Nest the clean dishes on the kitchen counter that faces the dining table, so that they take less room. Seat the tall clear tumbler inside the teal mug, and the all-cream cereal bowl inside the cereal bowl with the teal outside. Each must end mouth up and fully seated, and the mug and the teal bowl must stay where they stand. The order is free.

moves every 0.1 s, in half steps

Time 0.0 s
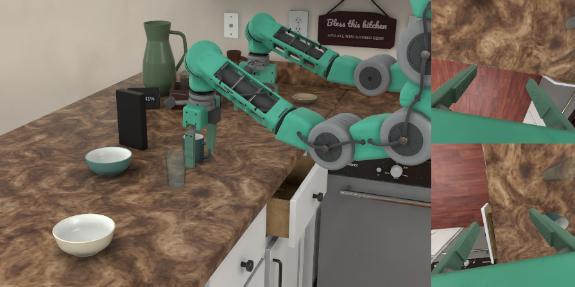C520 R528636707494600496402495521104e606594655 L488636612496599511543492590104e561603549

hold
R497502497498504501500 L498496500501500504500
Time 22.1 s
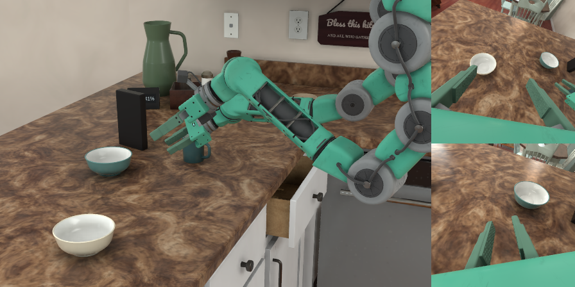C520 R455665701415553497477467591035e595616667 L464618610423560523529500596104e583622548

B497491577
B496491580
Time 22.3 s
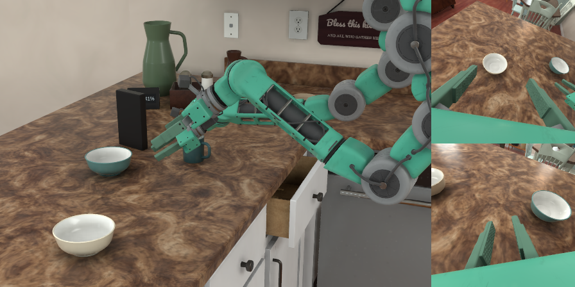C520 R446665686416553488467467588035e588616667 L465618596421560515519500598104e590622548

R500500498500498500500 B496491583
B496491585
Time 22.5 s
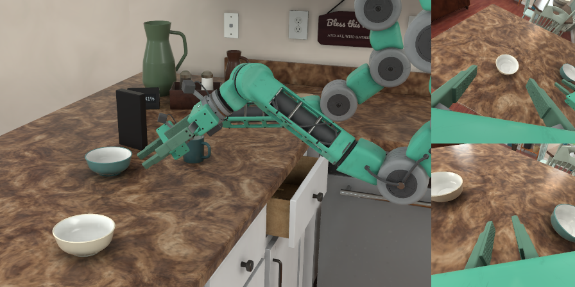C520 R438665669418553478456467584035e582616667 L468618582420560506507500600104e598622549

R500500500 B496491586
B496491583
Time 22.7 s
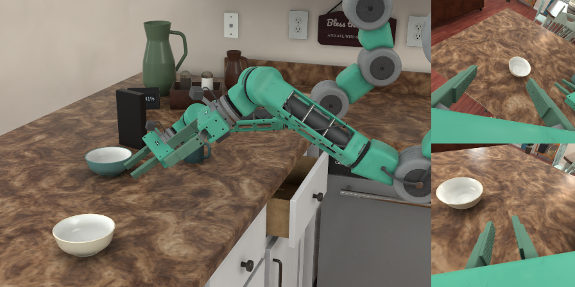C520 R432665650422553468446467577035e575616666 L473618567420560496494500600104e605622550

B497491578
B497491574
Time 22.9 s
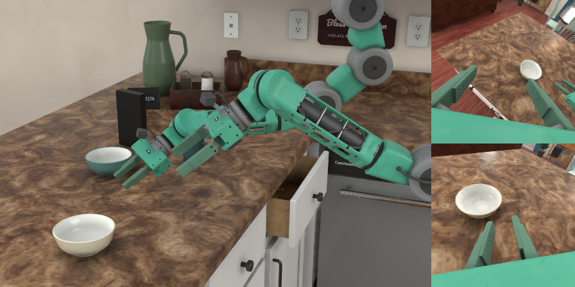C520 R429665632426553459437467571035e569616664 L478618554421560487483500599104e612622552

B497492568
B497493560
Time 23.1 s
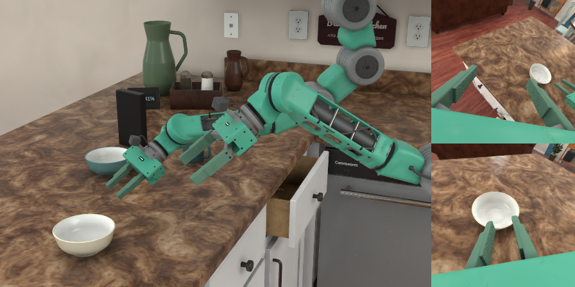C520 R428665616430553452431467564035e564616662 L485618544423560479473500596104e618622555

B498495552
B498496543
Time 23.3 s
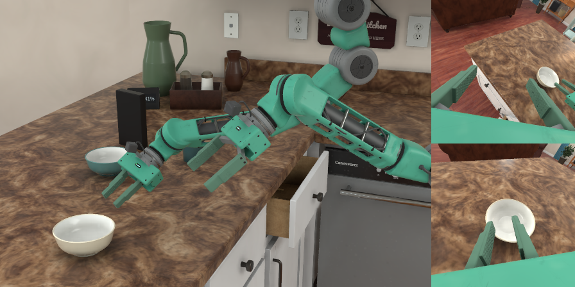C520 R428665603434553447426467559035e560616660 L490618536425560473466500594104e622622558

B498497533
B499497522
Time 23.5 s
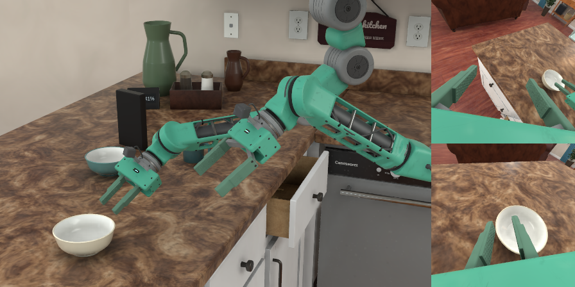C520 R429665595437553443423467555035e558616658 L494618531426560469461500592104e625622559

hold
hold
